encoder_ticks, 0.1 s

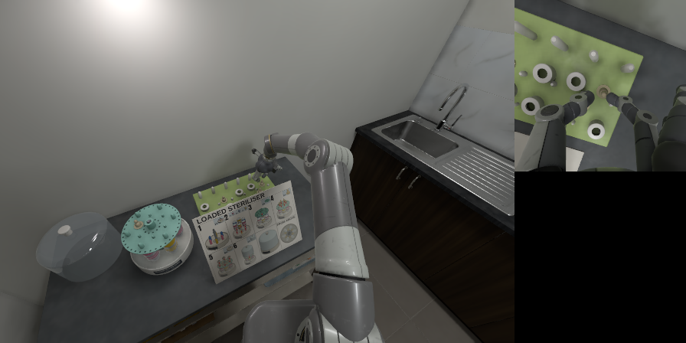R joints 9 67 28 63 -37 51 50, 811 116 82, 18 18 -97, 68 -74 -1, 20, tips 0 -22 176, 30 124 157, 0 21 178, -30 124 157. Torso joints 853. Base. Camera 22 154 906, 71 -1 -70, -2 -100 0
2151,2813,2372,2766,1630,2623,2620,20,0,-22,176,30,124,157,0,21,178,-30,124,157,853,0,0,2048

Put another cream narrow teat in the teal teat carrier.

2155,2820,2370,2755,1631,2622,2617,21,0,-23,176,30,125,157,0,21,178,-30,125,157,853,0,0,2048
